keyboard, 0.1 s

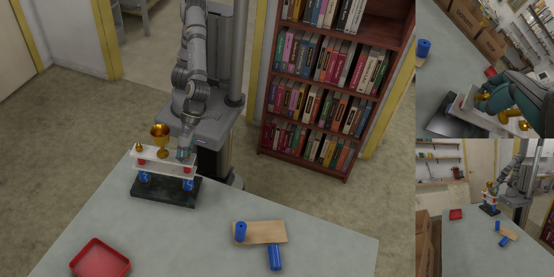R -67 943 813, 0 100 0, -44 0 -90, 16, tips 13 24 104, 19 51 105, 3 54 105. Base. Camera 1954, 0 73 69, 100 0 0

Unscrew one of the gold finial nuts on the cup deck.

> x15
